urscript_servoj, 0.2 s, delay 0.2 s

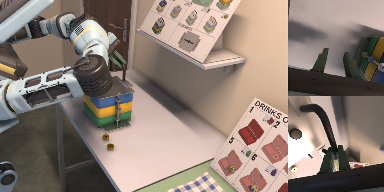R joints 144 32 -85 108 67 -102 -15, 582 -167 272, 65 -24 -72, 74 -1 68, 12. L joints 128 26 -78 96 -95 101 70, 555 104 157, 20 1 -98, 3 -100 0, 36. Torso joints 316. Base. Camera 46 -1097 711, 51 72 -48, 84 -54 9
servoj([2.5170, 0.5655, -1.4866, 1.8772, 1.1731, -1.7874, -0.2650]) # right
rq_move(228) # right
servoj([2.2354, 0.4582, -1.3547, 1.6726, -1.6551, 1.7549, 1.2267]) # left
rq_move(171) # left
set_torso([0.316])
set_base([0.000, 0.000, 0.0000])

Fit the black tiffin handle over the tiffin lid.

servoj([2.5173, 0.5631, -1.4878, 1.9334, 1.1982, -1.8185, -0.2036]) # right
rq_move(255) # right
set_base([0.000, 0.000, 0.0001])
